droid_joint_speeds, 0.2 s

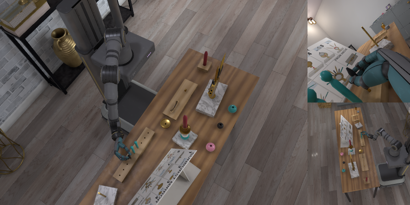R joints 55 76 -9 87 -19 -76 103, 423 -457 818, 100 -3 0, -3 -100 0, 9, tips 12 29 105, 18 51 106, 3 51 105. Torso joints 538. Base. Camera 851 -629 2103, -33 34 -88, 83 55 -10

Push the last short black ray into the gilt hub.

[-0.01, -0.07, 0.00, 0.06, 0.00, 0.00, -0.01, 1.00, 0.000, 0.000, 0.000, 0.000, 0.000, 0.000, 0.000, 0.000, 0.000, 0.000, 0.000, 0.000, 0.00]
